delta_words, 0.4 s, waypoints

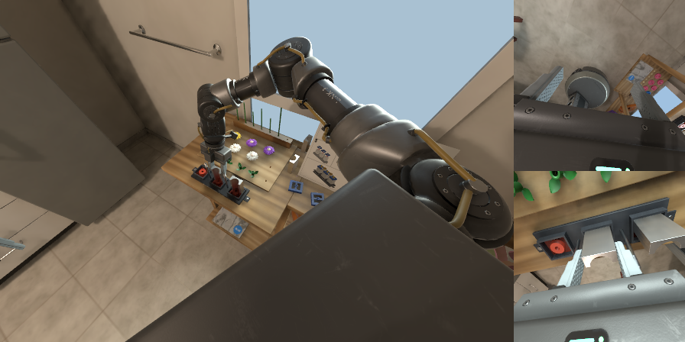R -159 561 416, -9 98 -15, 85 0 -53, 50. L -605 448 40, 0 100 0, 24 0 97, 110. Base. Head -34 54. Camera 651, 0 81 59, 100 0 0

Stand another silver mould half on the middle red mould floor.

R down 2 close 14 L right 0 B500500500
